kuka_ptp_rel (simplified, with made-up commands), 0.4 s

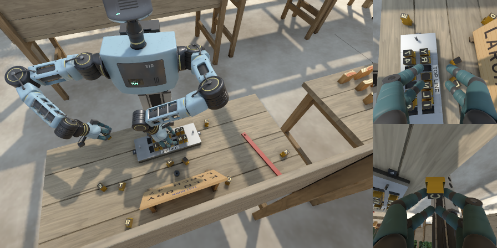R joints 79 88 -97 132 -69 80 -8, 246 -238 978, -40 37 -84, -69 -73 0, 23, tips 19 -19 131, 19 20 131, -19 8 127, -19 -8 127. L joints 103 12 -112 110 -80 96 100, 338 85 992, -5 47 -88, 99 12 1, 41, tips 19 29 131, 19 -28 131, -19 -28 131, -19 29 131. Torso joints 761. Base. Camera 780 123 1791, -54 5 -84, 11 99 -1

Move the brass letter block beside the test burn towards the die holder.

R: PTP_REL {A1 3.38, A2 -32.98, A3 -2.32, A4 -7.08, A5 -1.56, A6 10.16, A7 -11.29}
R: GRIP(8.5)
L: PTP_REL {A1 4.06, A2 35.02, A3 -5.36, A4 6.36, A5 -11.97, A6 -11.78, A7 -39.82}
L: GRIP(41.9)
